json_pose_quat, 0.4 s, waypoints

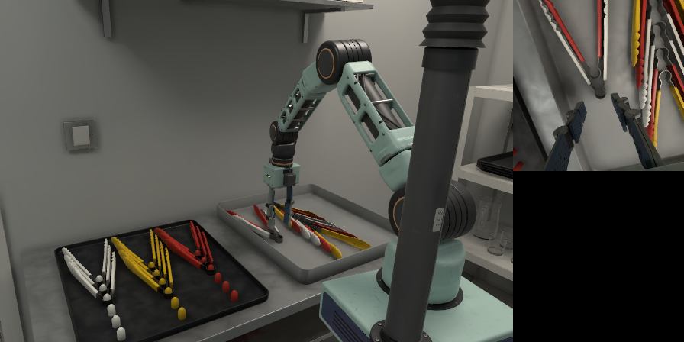R 582 21 82, 0 0 -100, 19 -98 0, 50. Base. Camera -447 525 614, 88 -36 -31, -37 -93 3
{"arm": {"position": [0.582, 0.021, 0.082], "rotation": [0.001, -0.995, -0.096, 0.001], "gripper": 0.050}, "base": [0.000, 0.000, 0.000]}

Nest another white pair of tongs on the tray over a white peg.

{"arm": {"position": [0.585, 0.016, 0.029], "rotation": [-0.001, -0.995, -0.095, -0.002]}}
